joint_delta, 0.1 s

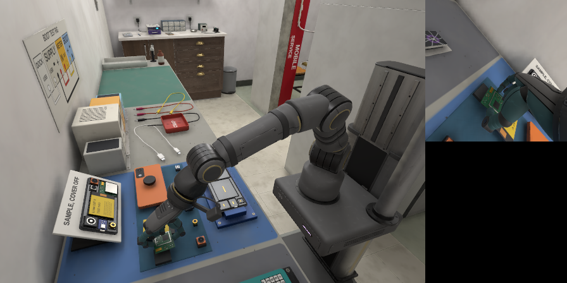R joints -31 31 -25 79 10 36 5, 615 128 23, 0 0 -100, 100 5 0, 25, tips 13 13 91, 14 64 92, 6 37 55. Torso joints 403. Base. Camera 616 469 503, -27 -80 -54, -95 32 1

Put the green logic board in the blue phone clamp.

R405450402574423508657485t500503499i500496499m500500500 B500500500
